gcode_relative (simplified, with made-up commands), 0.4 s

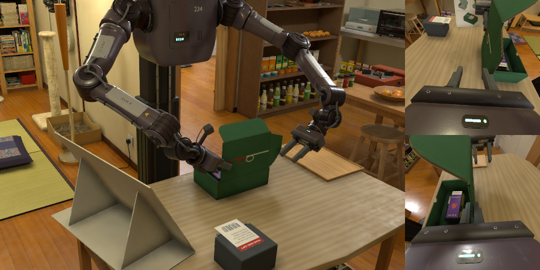R 504 -83 882, 0 87 -50, 100 -1 0, 6. L 558 143 882, 0 -87 -50, -100 1 -1, 46. Base. Camera 1417 -823 1494, -75 53 -40, 56 83 3

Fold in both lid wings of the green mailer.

T1 G91 G1 X-0.8 Y0.0 Z0.5 A0.0 B0.0 C0.0 S4.6
T2 G91 G1 X-43.5 Y-13.6 Z-0.5 A0.1 B0.3 C-0.1 S46.1
